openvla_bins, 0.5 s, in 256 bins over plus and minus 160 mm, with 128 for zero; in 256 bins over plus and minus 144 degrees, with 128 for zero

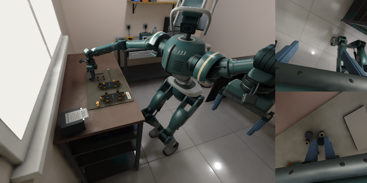R -380 -128 1129, -4 78 62, -2 -63 78, 16. L 315 89 440, -4 78 62, -54 -54 64, 110. Base. Camera 649, 4 -78 -62

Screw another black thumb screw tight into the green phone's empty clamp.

140 113 111 128 115 118 20 128 128 128 128 128 128 255 128 128 128
